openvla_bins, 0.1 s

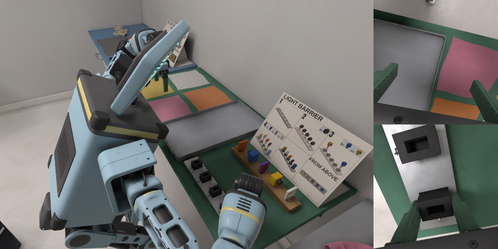R 188 352 831, -1 79 61, 90 -27 35, 44. L -125 -197 1130, 1 78 62, -45 -55 71, 110. Base. Camera 830, 0 -78 -62

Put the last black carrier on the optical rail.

128 128 128 128 128 128 148 128 128 128 128 128 128 255 128 128 128
